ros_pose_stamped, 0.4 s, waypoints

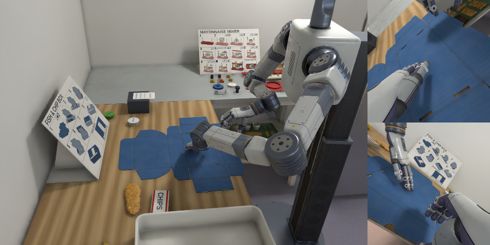R 337 -10 45, 40 7 -91, 90 14 41, 48, tips 15 15 124, 21 78 125, 4 78 125, -12 79 122, -27 81 109. L 469 183 0, -1 11 -99, -17 98 11, 31, tips 55 -104 75, 27 -144 97, 4 -156 99, -18 -145 97, -40 -122 87. Base. Camera 498 1186 797, 4 -86 -51, -100 -5 1
right_pose: {position: {x: 0.3373, y: -0.0097, z: 0.0453}, orientation: {x: 0.636, y: 0.743, z: 0.161, w: 0.132}}
right_gripper: {position: 0.0479}
right_thumb: {thumb_x: 0.0146, thumb_y: 0.0153, thumb_z: 0.1243}
right_index: {index_x: 0.0210, index_y: 0.0779, index_z: 0.1253}
right_middle: {middle_x: 0.0041, middle_y: 0.0785, middle_z: 0.1248}
right_ring: {ring_x: -0.0124, ring_y: 0.0792, ring_z: 0.1217}
right_little: {little_x: -0.0274, little_y: 0.0808, little_z: 0.1093}
left_pose: {position: {x: 0.4689, y: 0.1835, z: 0.0001}, orientation: {x: -0.084, y: 0.995, z: 0.055, w: 0.001}}
left_gripper: {position: 0.0311}
left_thumb: {thumb_x: 0.0551, thumb_y: -0.1037, thumb_z: 0.0746}
left_index: {index_x: 0.0269, index_y: -0.1440, index_z: 0.0967}
left_middle: {middle_x: 0.0040, middle_y: -0.1557, middle_z: 0.0994}
left_ring: {ring_x: -0.0176, ring_y: -0.1449, ring_z: 0.0971}
left_little: {little_x: -0.0397, little_y: -0.1216, little_z: 0.0870}
base: {forward: 0.0000, left: 0.0000, turn_left: 0.000}

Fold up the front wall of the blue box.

right_pose: {position: {x: 0.3447, y: -0.0148, z: 0.0090}, orientation: {x: 0.629, y: 0.749, z: 0.162, w: 0.131}}
right_thumb: {thumb_x: 0.0146, thumb_y: 0.0153, thumb_z: 0.1238}
right_index: {index_x: 0.0210, index_y: 0.0784, index_z: 0.1252}
right_middle: {middle_x: 0.0041, middle_y: 0.0787, middle_z: 0.1249}
right_ring: {ring_x: -0.0125, ring_y: 0.0798, ring_z: 0.1217}
right_little: {little_x: -0.0272, little_y: 0.0807, little_z: 0.1094}
left_pose: {position: {x: 0.4640, y: 0.1848, z: -0.0158}, orientation: {x: -0.084, y: 0.994, z: 0.069, w: -0.009}}
left_gripper: {position: 0.0163}
left_index: {index_x: 0.0270, index_y: -0.1450, index_z: 0.0957}
left_middle: {middle_x: 0.0100, middle_y: -0.1441, middle_z: 0.1115}
left_ring: {ring_x: -0.0175, ring_y: -0.1447, ring_z: 0.0974}
left_little: {little_x: -0.0404, little_y: -0.1237, little_z: 0.0840}
